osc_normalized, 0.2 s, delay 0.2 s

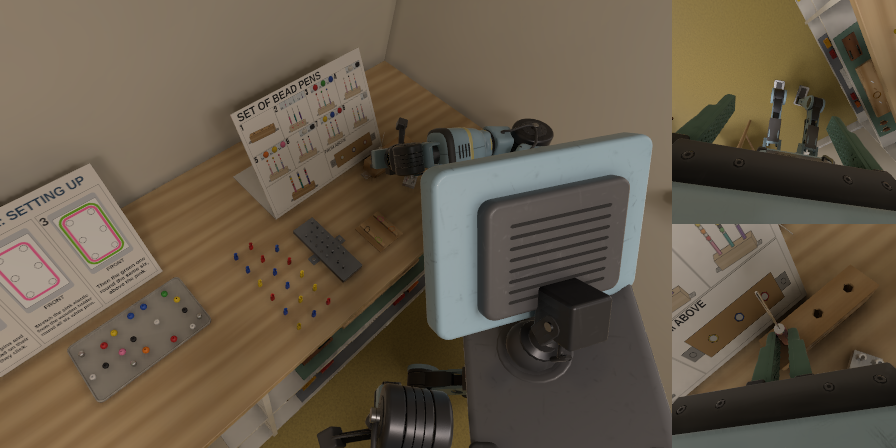R 337 -619 849, 23 -67 -71, -94 -33 0, 11. L 340 135 1044, 0 0 -100, 0 -100 0, 110. Base. Camera 455 220 1741, -1 -55 -83, -99 -10 8

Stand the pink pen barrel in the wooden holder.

[0.000, 0.000, 0.000, 0.000, 0.000, 0.000, 0.48, 0.000, 0.000, 0.000, 0.000, 0.000, 0.000, -1.00, 0.000, 0.000, 0.000]
